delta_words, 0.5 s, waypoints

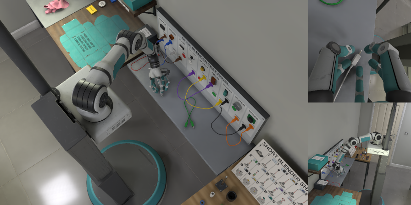R -76 1652 933, 18 73 -66, -98 21 -3, 45, tips 0 -30 147, 29 -9 147, 18 24 147, -18 25 147, -29 -9 147. Base. Camera 1692, -6 89 45, 100 7 0

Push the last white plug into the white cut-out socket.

R down 12 near 3 tipaway 0 close 2t500502499i499501500m499499500r501498499l501500500 B500500500
